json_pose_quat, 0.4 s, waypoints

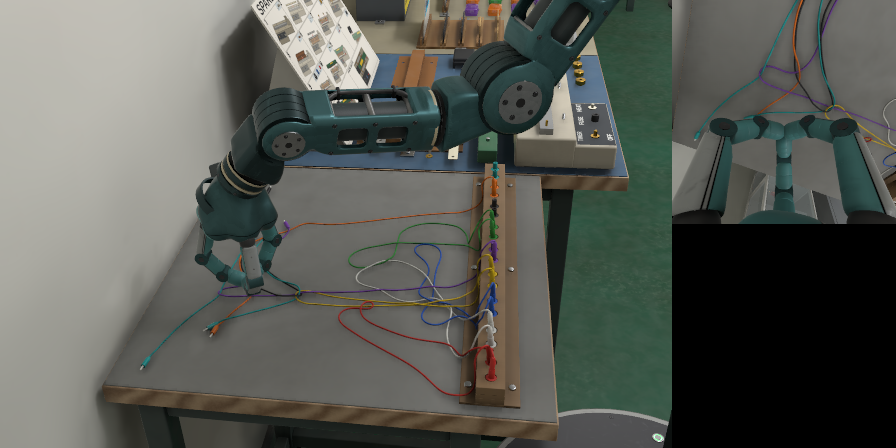R 572 165 47, 0 0 -100, -100 1 0, 0, tips 0 -8 138, 7 4 137, -7 4 138. Base. Camera 289 978 677, 16 -83 -54, -99 -16 -6
{"arm": {"position": [0.572, 0.165, 0.047], "rotation": [0.002, 0.703, -0.711, 0.001], "gripper": 0.000, "thumb": [0.000, -0.008, 0.138], "index": [0.007, 0.004, 0.137], "middle": [-0.007, 0.004, 0.138]}, "base": [0.000, 0.000, 0.000]}

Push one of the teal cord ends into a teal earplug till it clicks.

{"arm": {"position": [0.573, 0.165, 0.046], "thumb": [0.000, -0.004, 0.135], "index": [0.004, 0.002, 0.135], "middle": [-0.002, 0.001, 0.134]}}
